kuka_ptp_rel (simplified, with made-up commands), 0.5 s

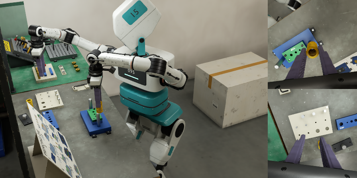R joints 139 70 -113 86 -75 115 -113, 401 -471 1059, 0 -1 -100, 78 63 0, 40. L joints 128 10 -102 85 127 -91 19, 411 1 1038, 0 1 -100, 78 62 1, 33. Torso joints 272. Base. Camera 1433 1108 1994, -66 -56 -51, -64 77 -2

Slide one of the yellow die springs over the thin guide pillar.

R: PTP_REL {A1 0.02, A2 -0.05, A3 0.01, A4 -0.10, A5 0.01, A6 0.05, A7 -0.05}
L: PTP_REL {A1 -1.16, A2 -1.69, A3 -0.61, A4 0.46, A5 -0.72, A6 2.08, A7 1.37}
L: GRIP(0.0)
